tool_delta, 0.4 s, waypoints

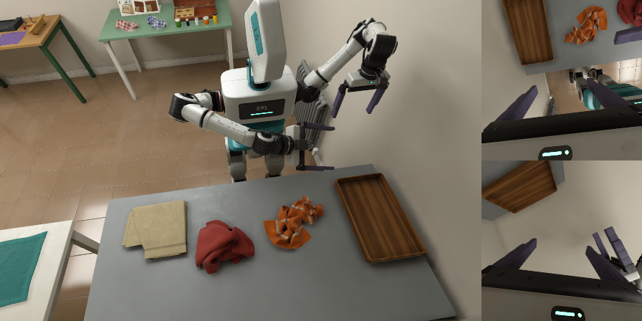R 286 662 509, 93 34 16, 5 -54 84, 128. L 402 647 672, 0 100 0, -99 0 -12, 128. Base. Camera 1143, -3 82 58, 100 4 0

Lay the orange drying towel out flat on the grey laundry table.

R488446494502464612500 L500500500 B500500500
